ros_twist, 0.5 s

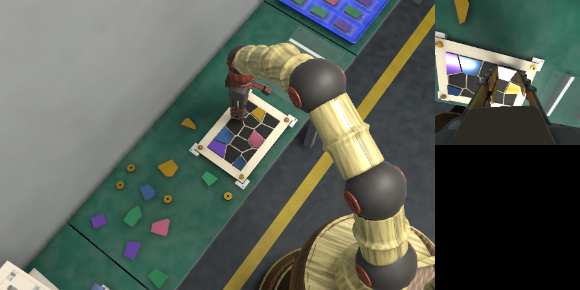R 527 -387 53, 0 0 -100, 5 -100 0, 44. Base. Camera 261 308 1520, 18 -34 -92, -92 -40 -3

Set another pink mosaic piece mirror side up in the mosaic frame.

twist: {linear: {x: -0.001, y: 0.000, z: -0.003}, angular: {x: 0.00, y: 0.00, z: 0.06}}
gripper: {position: 0.041}
cmd_vel: {linear: {x: 0.000, y: 0.000}, angular: {z: 0.000}}
